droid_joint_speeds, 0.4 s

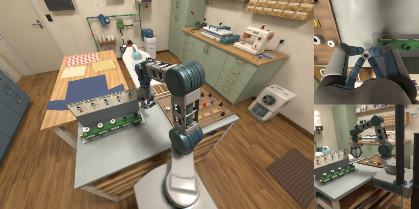R joints 31 -42 7 108 1 64 -35, 539 -17 145, 0 0 -100, 70 72 0, 23, tips 0 -23 156, 20 0 155, 0 19 155, -21 0 155. Torso joints 591. Base. Head -23 46. Camera 14 131 704, 64 -27 -72, -39 -92 0

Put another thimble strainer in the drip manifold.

[-0.42, -0.06, 0.09, -0.13, 0.00, 0.04, 0.47, 0.95, 0.000, 0.000, 0.000, 0.000, 0.000, 0.000, 0.000, 0.000, 0.000, 0.000, 0.000, 0.000, 0.000, 0.000, 0.000, 0.000, 0.00, 0.00]
